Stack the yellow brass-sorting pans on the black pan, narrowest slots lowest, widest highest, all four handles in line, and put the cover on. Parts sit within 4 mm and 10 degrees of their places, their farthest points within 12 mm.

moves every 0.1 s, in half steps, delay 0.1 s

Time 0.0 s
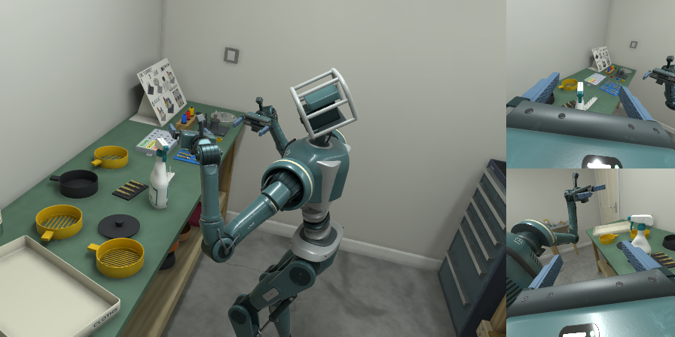C527 R516664662461506408408498539110e580722725 L463639583459507591591514540110e503707520

hold
B504502501
B513507504
B526514507
B537521511
B546526513
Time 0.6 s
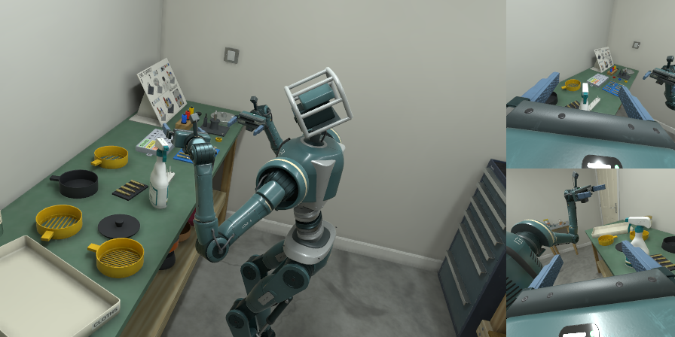C527 R505664660462506408407498538110e567722724 L453639581457507590590514541110e494707518

B551529515
B553530515
B551529515
B545526514
B536520511
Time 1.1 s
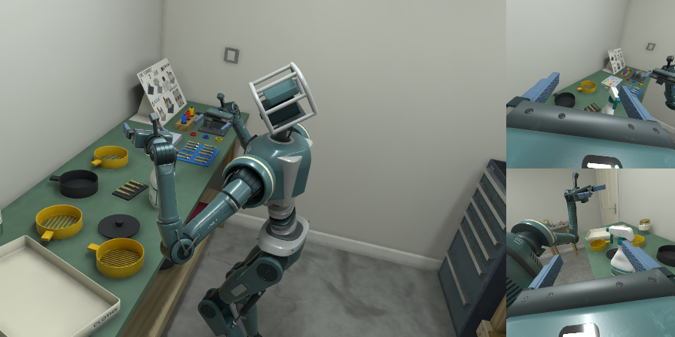C527 R470664653468506406405499532110e530722721 L423640571453507588588514546110e468707510

B525514507
B512507503
hold
hold
hold
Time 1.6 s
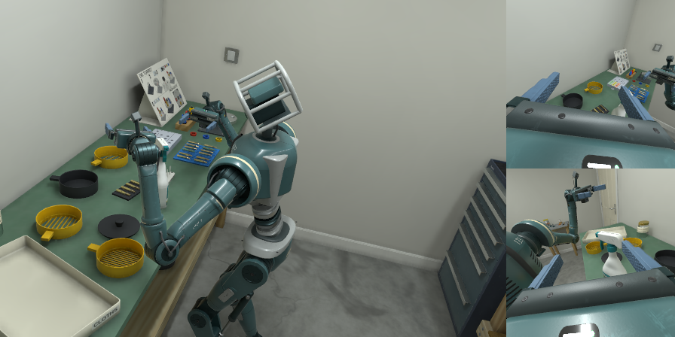C527 R463664651469506405405498531110e521722720 L417639568452507587587514547110e462707508

hold
hold
hold
R499506516502504500460 L501512492498496498460
R494514534506510498460 L501528480494492494460
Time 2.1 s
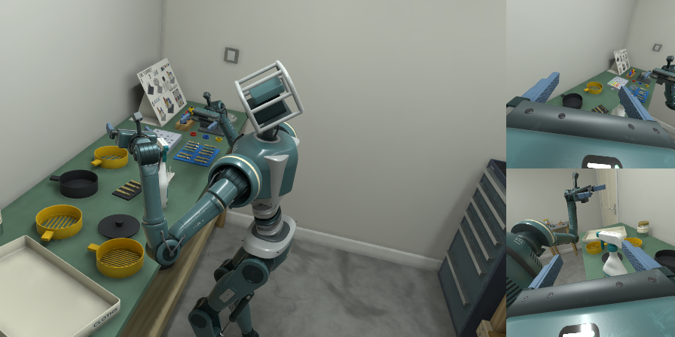C527 R463665653468507406405498532108e522722720 L417640568451508587586514548107e463708508

R490526563510520495460 L503552462487484491460
R488536589514528493460 L506570447483478487460
R487542603514532493460 L508582439483476483460
R487546607515534491460 L505586435483474481460
R486548611515536489465 L505590433482472479466
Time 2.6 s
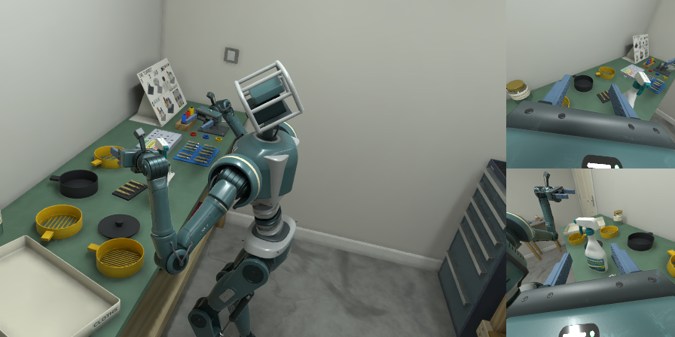C527 R460674676446520418416499555063e539720728 L419659554437526573577511562062e472717509

R486544609515534489500e559490514 L507588435482474479500e556532494
R488546613513534489500 L509588433484474477500e571528485
R488546611513534487500 L509588433484474477500e581520480
R488546611511536485500 L509588433486474477500e589514480
R490544613511536485500 L511586433486474477500e585512486
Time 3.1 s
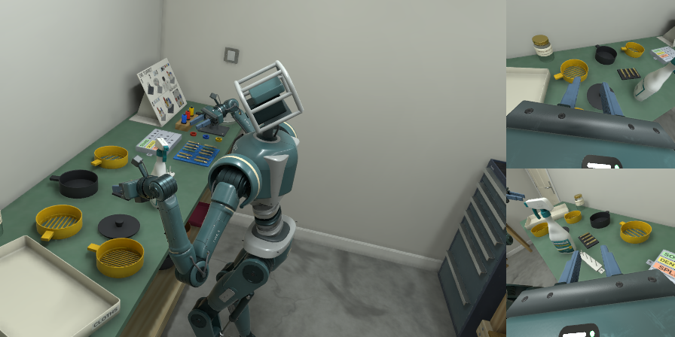C527 R456686706427536442438499578037e553716731 L421683536429549552562507578037e491725506

R490544613511534485500 L511586433488474477500e572512495
R490546613509534483500 L511586433490472475500e576504493
R492546613509536483500 L511588433492472474500e572500495
R494544611507536483500 L513584433492474476500
R494544611507534483500 L513582435492474476500
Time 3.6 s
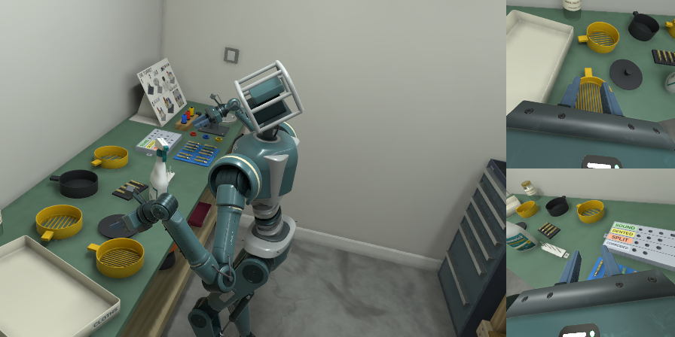C527 R454698736419551470466500594037e559711734 L425706518432568529542502591037e510727505

R492544613505534482500 L512578441494476476500
R494544613505536482500 L509558455497482482500
R496544613503536484500 L506538472499488488500
R496544613501536484500e473486510 L503518488500494494500
R496544611501534482500e463488509
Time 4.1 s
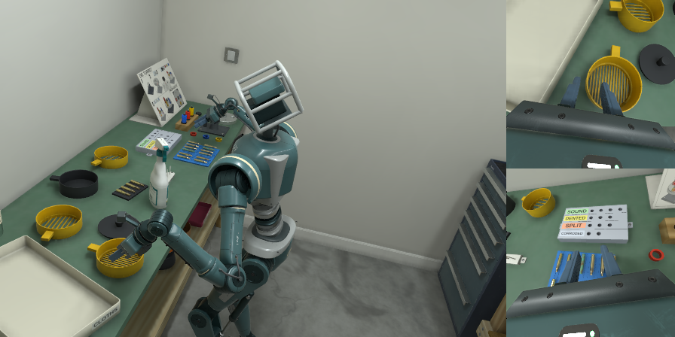C527 R452710767423564497497500600037e556706737 L427720507439577518528500596037e516727506

R495542605501534482500e454488507
R497540596499532484500
R497530572499524488500
R497518546499514492500
R497508520500508496500
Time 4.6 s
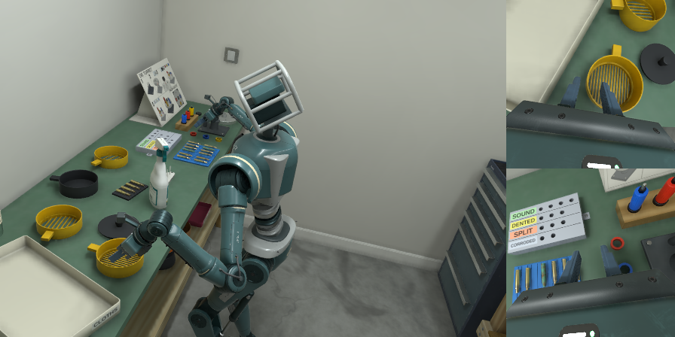C527 R452719789434573514521500598037e545703738 L427720507440578518528500596037e516727506

hold
hold
hold
hold
L490518501
L482538503
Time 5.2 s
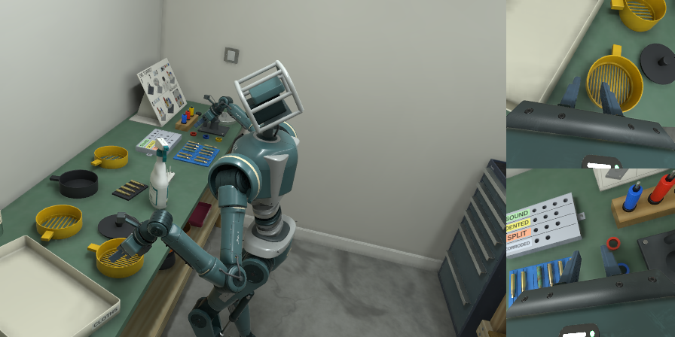C527 R452720789434574515522500598037e545703738 L427720507439578518528500596037e516727507

L474552506
L472554508500500498500
L472554508
L474548508500502500484
L480536507
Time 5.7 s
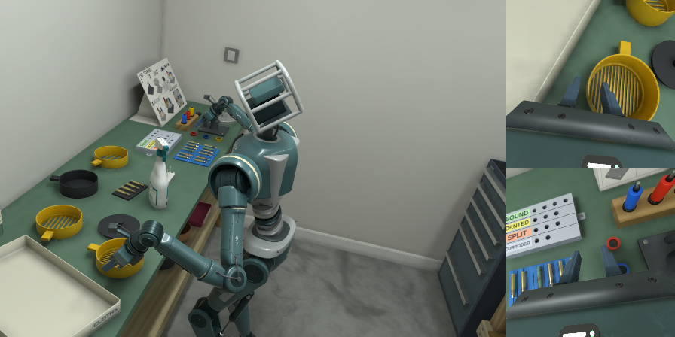C527 R452720789434574515522500598037e545703738 L420734509441578518529499596037e516730510

L486522505
L492512503
L498504500
hold
L502500500500500500479
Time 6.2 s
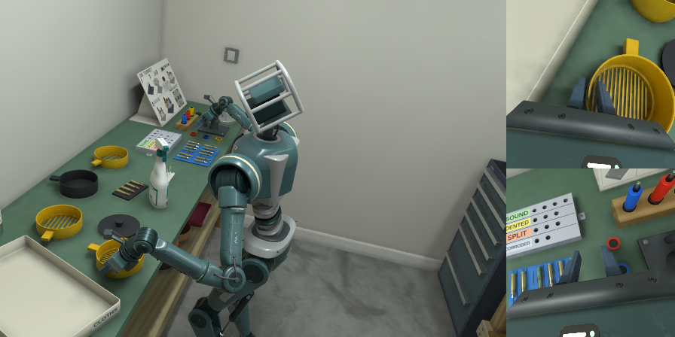C527 R452720789434574515522500598037e545703738 L418738510440578519529500596021e516731511

L500500500
hold
hold
hold
hold
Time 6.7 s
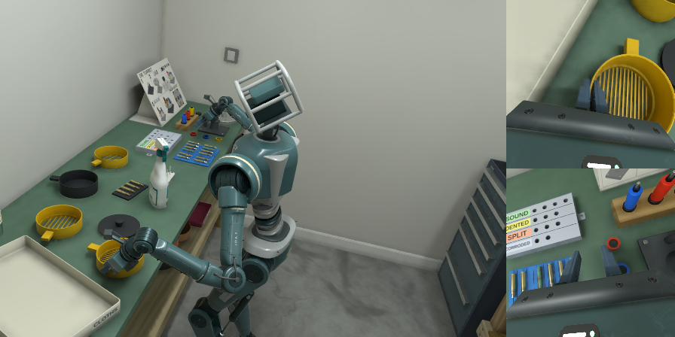C527 R452720789434574515522500598037e545703738 L418738510440578519529500596005e516731511

R498500500 L500486500
R498500502 L500468502500498500500
L493440513500496500500
R498502502 L484420525502494500500e448480474
L469414542502494500500
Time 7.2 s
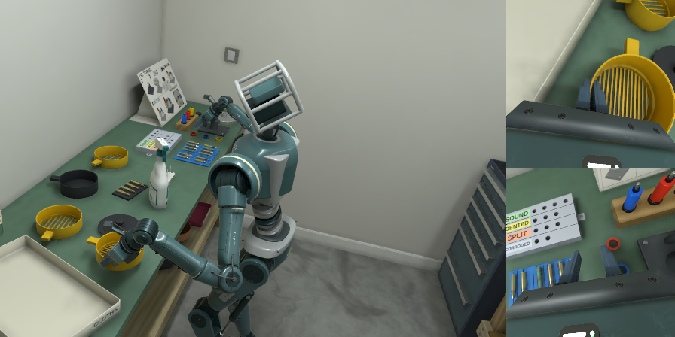C527 R451720790434574515522500598037e544703738 L416727512440578517527500596005e510728507

L456424557500494500500
L449436570500494502500
L445446574500494502500
L441454578502494500500
L440462580502494500500
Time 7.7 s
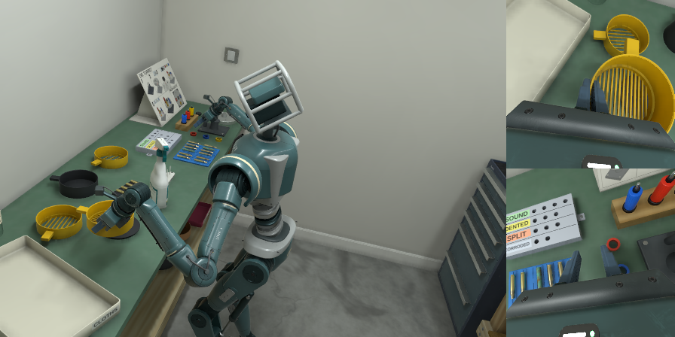C527 R451720790434574515522500598037e544703738 L404712528439578513521500598005e493718500

L438468583502494502500
L440474582502496502500
L449482570502496500500
L458488555502496500500
L463492547502496502500e451468519
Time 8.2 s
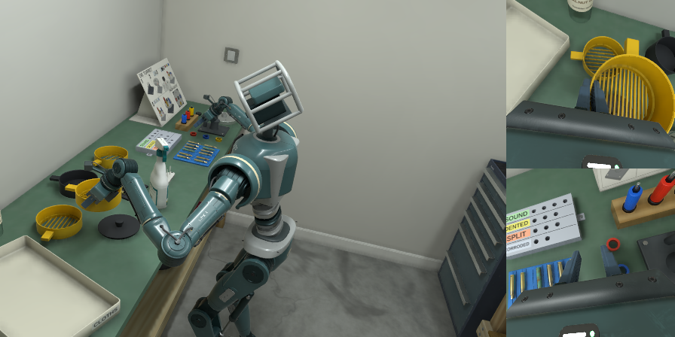C527 R451720790434574515522500597037e544703738 L388705549439578509515501599005e470693496

L458494553502496502500
L447496568502496502500
L438502585502496502500
L436512589502494502500
L441528580500494502500
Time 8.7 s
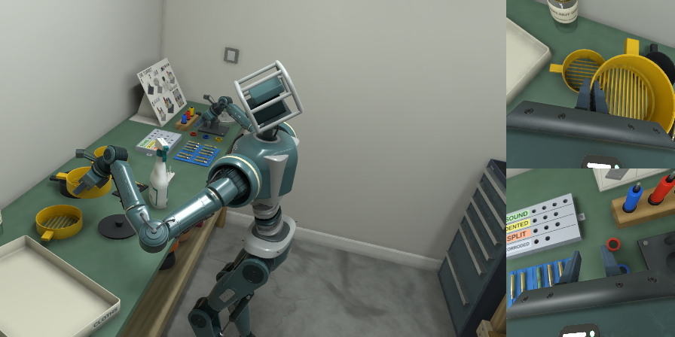C527 R451720790434574515522500597037e544703738 L375705566438578507511500599005e454698511

L450550566500494500500
L465562547
L484554523502498502500
L496538506502498502500
hold
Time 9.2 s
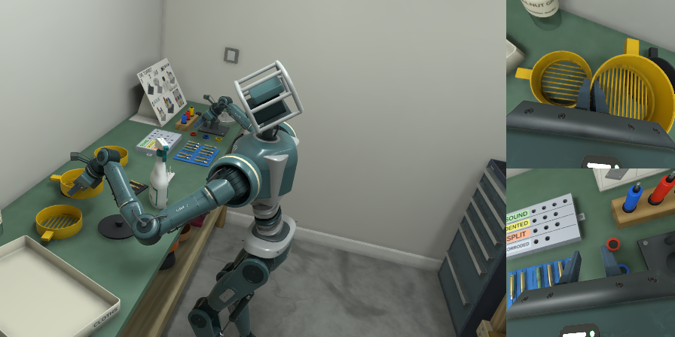C527 R451720790434574515522500598037e544703738 L366718578437578504506500600005e447706526

L500504502
hold
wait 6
R502500500
hold
hold
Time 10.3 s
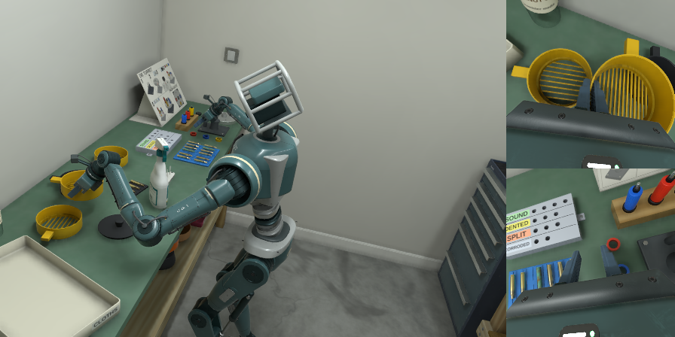C527 R451720790434574515522500598037e544703738 L366719579437578504506500600005e447706526

hold
L488500523
L475500550
L465502571
L461502579500500500500
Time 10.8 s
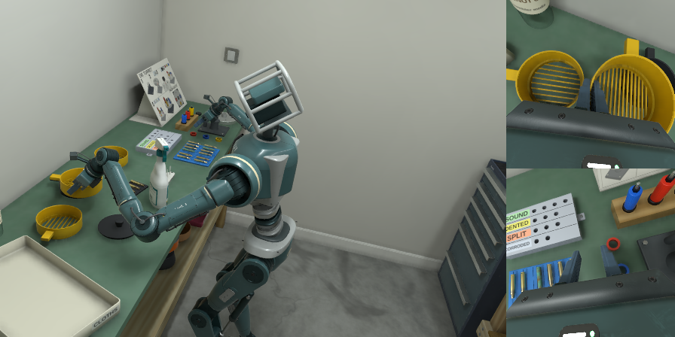C527 R451720790434574515522500597037e544703738 L361719587437578504506500600005e443706535

L462504583e465478575
L462506581e468464562
L465508571502500500500e472462558
L470510562e478466554
L477512548e485474541
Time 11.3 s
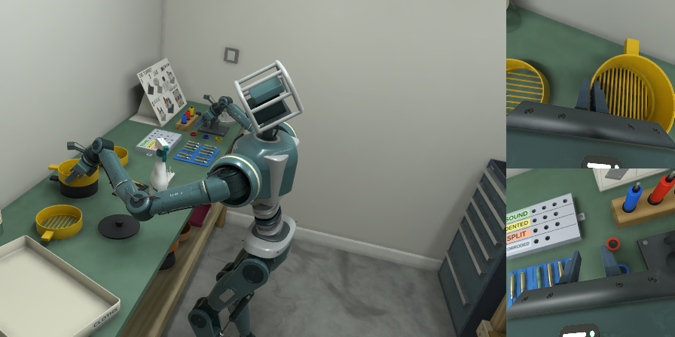C527 R451720790434574515522500597037e544703738 L351721607438578503506501600005e435698553

L484512531e492486529
L493514515500502500500
L498516504
L500518500
L500518500
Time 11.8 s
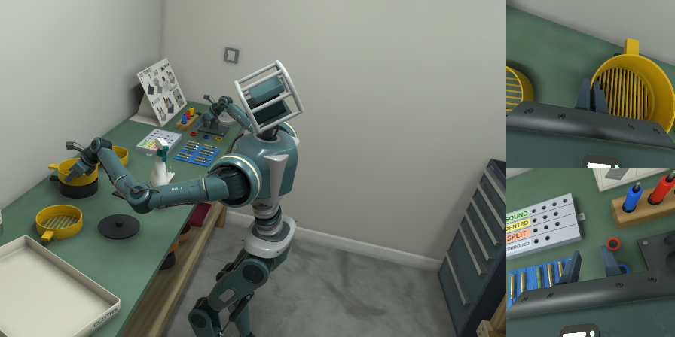C527 R451720790434574515522500598037e544703738 L349725612438578503507501600005e434697556

L502516500
L502512500
R500500500 L500510500
hold
hold
hold
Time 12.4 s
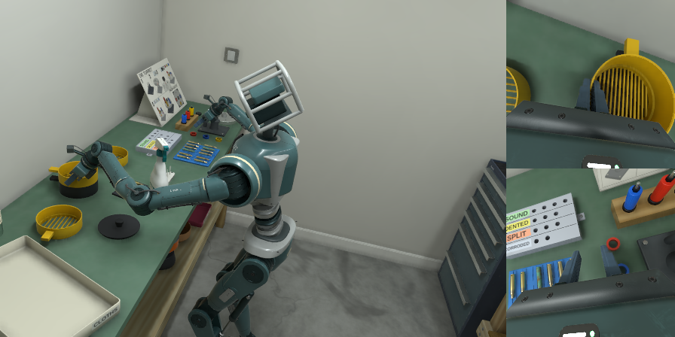C527 R451720790434574515522500598037e545703738 L349728612438578504507501600005e435698556

hold
L500502500500500500516
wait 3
L500500500
hold
L500494500500500500516
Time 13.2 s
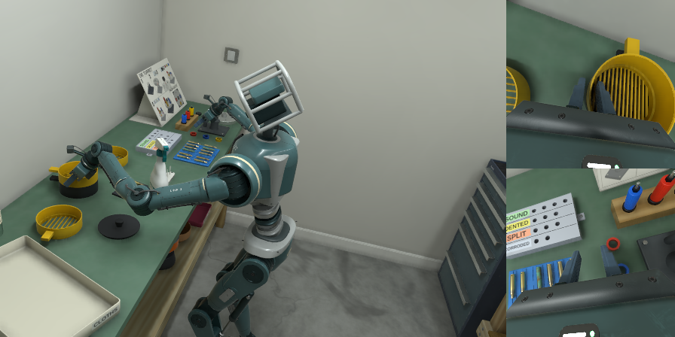C527 R451720790434574515522500598037e545703738 L349728612438578504507501600021e435698556

L500484500
L500464500
L500444498
L503430490500496500500
L510422475500488502500
